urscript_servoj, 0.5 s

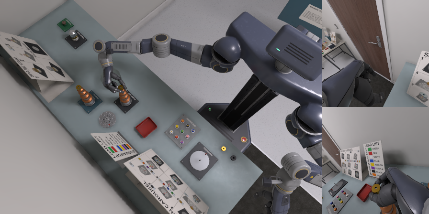R joints 63 80 -71 13 130 -108 -37, 469 -496 195, -22 81 -54, 97 26 0, 2, tips 15 33 124, 16 56 126, 6 44 72, -10 40 66, -22 39 60. L joints 66 94 -57 120 67 -111 106, 444 288 325, 29 -18 -94, -54 -84 -1, 32, tips 16 -14 124, 15 -79 125, 6 -43 74, -10 -40 66, -21 -39 59. Torso joints 599. Base. Camera 671 -17 1300, -23 -24 -94, -71 70 0
servoj([1.0986, 1.3944, -1.2447, 0.2340, 2.2753, -1.8918, -0.6487]) # right
rq_move(249) # right
set_thumb([0.015, 0.033, 0.124]) # right
set_index([0.016, 0.056, 0.126]) # right
set_middle([0.006, 0.044, 0.072]) # right
set_ring([-0.010, 0.040, 0.066]) # right
set_little([-0.022, 0.039, 0.060]) # right
servoj([1.1472, 1.6479, -0.9922, 2.0984, 1.1657, -1.9364, 1.8521]) # left
rq_move(169) # left
set_thumb([0.016, -0.014, 0.124]) # left
set_index([0.015, -0.079, 0.125]) # left
set_middle([0.006, -0.043, 0.074]) # left
set_ring([-0.010, -0.040, 0.066]) # left
set_little([-0.021, -0.039, 0.059]) # left
set_torso([0.599])
set_base([0.000, 0.000, 0.0000])

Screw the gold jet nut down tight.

servoj([1.2861, 1.3363, -1.2664, 0.5617, 2.3065, -1.6863, -0.4778]) # right
rq_move(255) # right
set_thumb([0.020, 0.075, 0.102]) # right
set_index([0.024, 0.021, 0.105]) # right
set_middle([0.006, 0.045, 0.067]) # right
set_ring([-0.010, 0.040, 0.061]) # right
set_little([-0.020, 0.040, 0.056]) # right
servoj([1.1486, 1.6481, -0.9897, 2.1025, 1.1676, -1.9385, 1.8543]) # left
